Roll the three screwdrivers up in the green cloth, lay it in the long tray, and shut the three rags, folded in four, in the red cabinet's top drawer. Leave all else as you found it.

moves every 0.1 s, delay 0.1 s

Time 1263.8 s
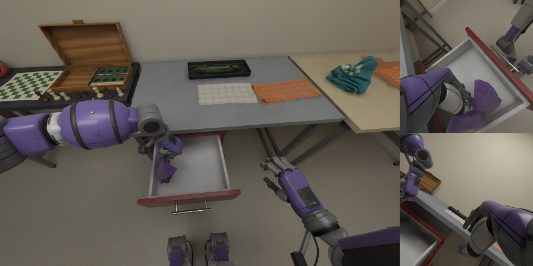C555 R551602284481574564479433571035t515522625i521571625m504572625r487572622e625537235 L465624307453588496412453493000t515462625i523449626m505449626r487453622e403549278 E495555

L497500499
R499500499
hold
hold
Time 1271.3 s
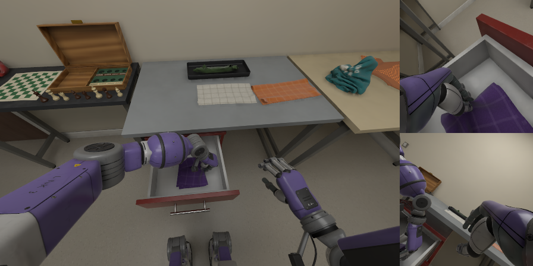C555 R550602283481574564479433571035t515522625i521571625m504572625r487572622e625539235 L506664310472596498404472493000t515462625i523449626m505449626r487453622e440576280 E495555

L506500500501500491500
L505500501501500491500
L504500500500500491500
L504499501500500492500
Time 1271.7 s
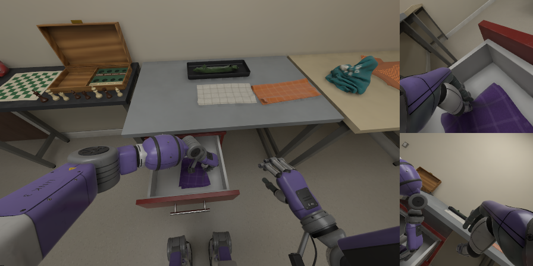C555 R550602283481574564479433571035t515522625i521571625m504572625r487572622e625538235 L509665310485599499402484492000t515462625i523449626m505449626r487453622e437578279 E495555

L502500500501500494500
L501500501
hold
L501500500
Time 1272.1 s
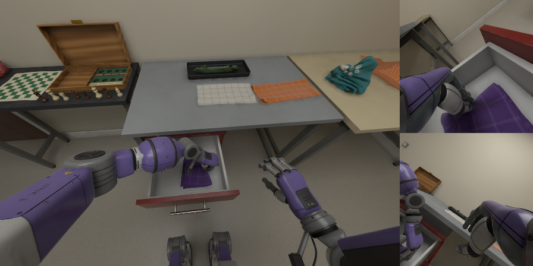C555 R550602283481574564479433571035t515522625i521571625m504572625r487572622e625538235 L510664311493600500401493492000t515462625i523449626m505449626r487453622e435579277 E495555

hold
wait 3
L500500499
hold
hold
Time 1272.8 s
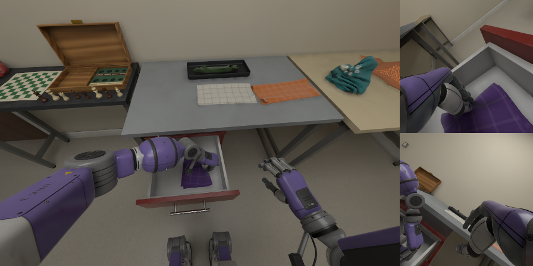C555 R550602283481574564479433571035t515522625i521571625m504572625r487572622e625538235 L510664311493600500401493492000t515462625i523449626m505449626r487453622e435579277 E495555

hold
Lt504471487i496517492m500509495r500498500
Lt502486494i498505497m499499498r500493500
Lt501504499i498490500m499490499r499481502
Lt500511500i499486501m500489500r500487500
Lt501514500i498484500m500487500r501493499
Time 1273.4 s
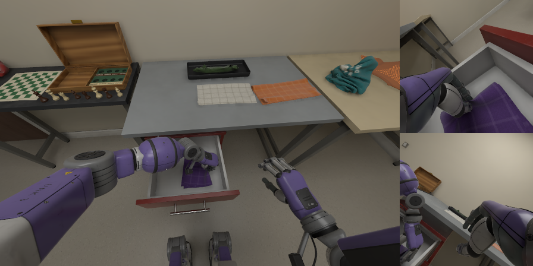C555 R550602283481574564479433571035t515522625i521571625m504572625r487572622e625538235 L510664310493600500401493492004t515462624i522444626m504443625r487440623e435579277 E495555

Lt500509500i499492499m500493500r501495498
Lt500503500
hold
Lt500499500i500501500
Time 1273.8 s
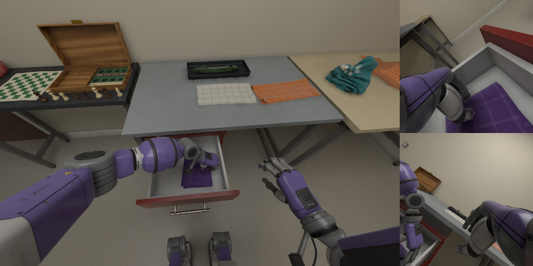C555 R550602283481574564479433571035t515522625i521571625m504572625r487572622e625538235 L510664310493600500401493492025t515474624i521433625m504433625r488433621e435579277 E495555

Lt500499500
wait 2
L501497500
L502493500
L503488500
L502484500
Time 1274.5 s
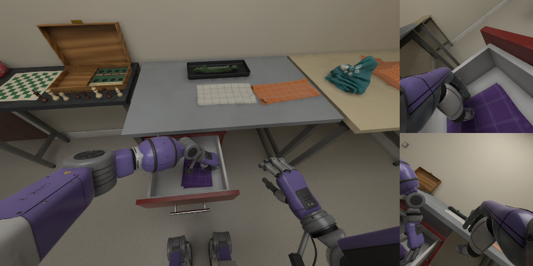C555 R550602283481574564479433571035t515522625i521571625m504572625r487572622e625538235 L511663310493600500401493492024t515473624i521434625m504433625r488433621e435579277 E495555

L501481500
L500480500
L500478500
L499476500499500499500e489488506
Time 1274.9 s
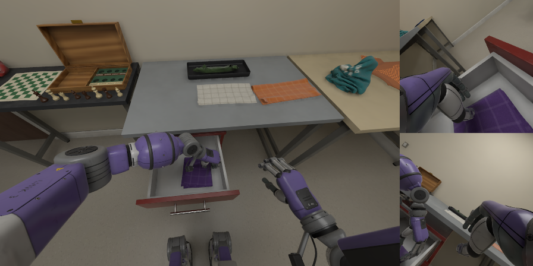C555 R550602283481574564479433571035t515522625i521571625m504572625r487572622e625538235 L511655310493600500401493492024t515473624i521434625m504433625r488433621e432576279 E495555

L497473499499500498500e486487505
L496472498500500498500e484487503
L494469498500500498500
L493467498
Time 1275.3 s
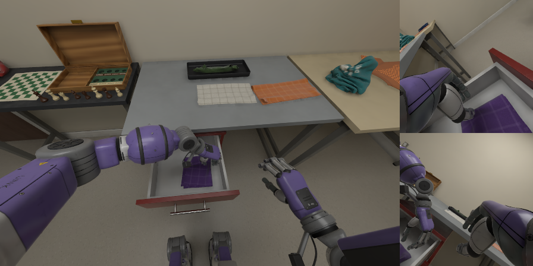C555 R550602283481574564479433571035t515522625i521571625m504572625r487572622e625538235 L510644310495600500400495492024t515473624i521434625m504433625r488433621e426571280 E495555

L491465497500500498500
L490463496
L489460496500500498500
L489460496
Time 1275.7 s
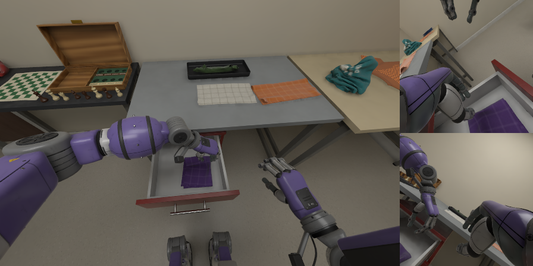C555 R550602283481574564479433571035t515522625i521571625m504572625r487572622e625538235 L507629309498600501400498492024t515473624i521434625m504433625r488433621e417564280 E495555

L490467497499500499500
L492476498e489485501
L496487499
hold
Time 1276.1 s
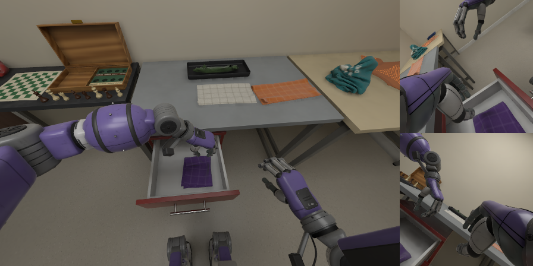C555 R550602283481574564479433571035t515522625i521571625m504572625r487572622e625538235 L503615307499600500400499492024t515473624i521434625m504433625r488433621e411558280 E495555

hold
L500500500
L500501499t500504500i500496500m500497500r500497500
L498508497501500499500t500509500i500491500m500491500r500491500
L495517494502500499500t500514500i500486500m500486500r500488500
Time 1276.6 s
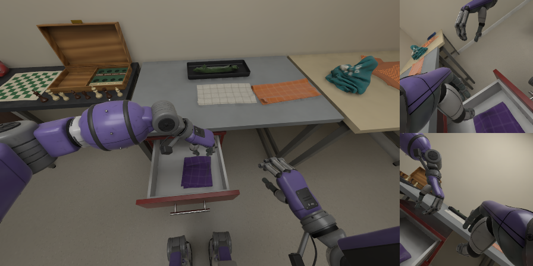C555 R550602283481574564479433571035t515522625i521571625m504572625r487572622e625538235 L502614307499600500400499492025t515473624i521433625m504433625r488432621e410557280 E495555

L493525491504500500500t500517500i500484500m500484500r500487501
L492530490505500500500t500515500i500486500m500486500r500486500
L493533490504500499500t500509500
L493534490504500499500
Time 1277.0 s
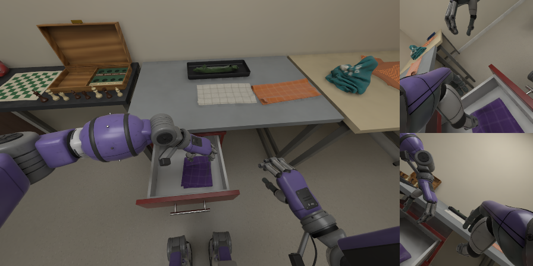C555 R550602283481574564479433571035t515522625i521571625m504572625r487572622e625538235 L500623304500600505400501492062t515492624i521415625m504414625r488416622e408561276 E495555

L494532491505500500500
L495533491505500500500
L497533492504500499500
L498535492503500499500
